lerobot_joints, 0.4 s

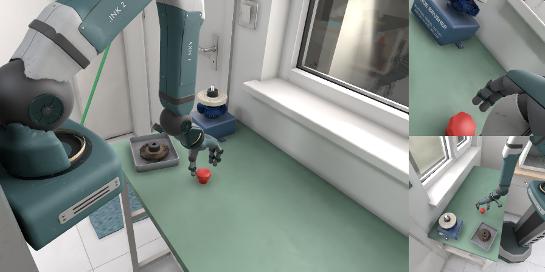R joints 9 46 139 -41 0, 451 -44 60, 0 0 -100, 99 -15 0, 62, tips 15 8 124, 21 85 126, 4 85 126. Torso joints 711. Camera -122 -455 625, 68 49 -55, 60 -80 3
{"j1.pos": 8.6, "j2.pos": 45.9, "j3.pos": 138.6, "j4.pos": -41.4, "j5.pos": -0.1, "grip.pos": 65, "thumb_x.pos": 15.0, "thumb_y.pos": 8.2, "thumb_z.pos": 124.4, "index_x.pos": 21.4, "index_y.pos": 85.5, "index_z.pos": 125.8, "middle_x.pos": 3.9, "middle_y.pos": 85.1, "middle_z.pos": 125.6, "t1.pos": 711.3}

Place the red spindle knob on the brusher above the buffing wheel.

{"j1.pos": 8.6, "j2.pos": 51.0, "j3.pos": 136.3, "j4.pos": -44.4, "j5.pos": -0.1, "grip.pos": 65, "thumb_x.pos": 15.4, "thumb_y.pos": 7.7, "thumb_z.pos": 124.2, "index_x.pos": 20.6, "index_y.pos": 85.8, "index_z.pos": 125.8, "middle_x.pos": 4.0, "middle_y.pos": 85.1, "middle_z.pos": 125.7, "t1.pos": 711.4}
